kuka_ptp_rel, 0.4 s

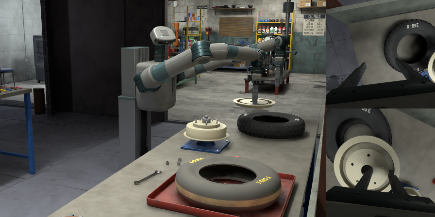R joints 118 19 -113 79 -61 84 -141, 673 -103 955, -1 0 -100, 24 -97 0, 57. L joints 108 29 -89 57 -81 106 -150, 744 281 1019, 0 0 -100, -1 -100 0, 110. Torso joints 543. Base. Camera 1075 -2226 1354, -40 89 -20, 91 41 0

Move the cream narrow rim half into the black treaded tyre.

R: PTP_REL {A1 -6.04, A2 -12.59, A3 0.91, A4 -19.65, A5 -0.18, A6 2.35, A7 -5.28}
R: GRIP(46.5)
L: PTP_REL {A1 0.02, A2 0.01, A3 0.01, A4 0.06, A5 0.01, A6 0.01, A7 0.05}
